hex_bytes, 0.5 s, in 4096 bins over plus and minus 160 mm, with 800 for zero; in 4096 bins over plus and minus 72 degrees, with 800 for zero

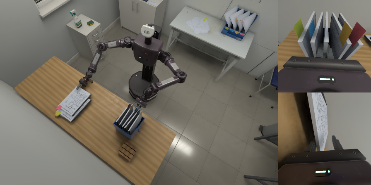R -629 1422 740, -46 13 -88, -6 -99 -11, 50. L 8 1227 419, -52 38 -77, -82 3 57, 9. Base. Camera 2256, 3 89 45, 100 -3 0

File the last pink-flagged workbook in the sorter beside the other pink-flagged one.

7FC8007FC8008008008B97DA7FA813806804808FFF800800800
